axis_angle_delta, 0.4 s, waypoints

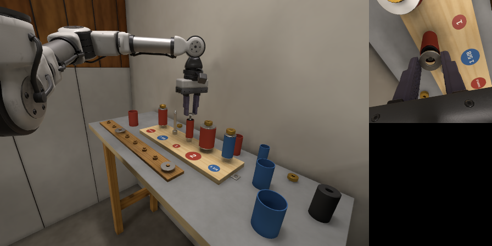R 715 -117 143, 0 0 -100, -82 58 0, 28. Base. Camera 137 -335 327, 86 36 -35, 40 -92 4

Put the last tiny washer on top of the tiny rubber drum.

position: 0.0 0.0 -0.9; gripper: 2.2
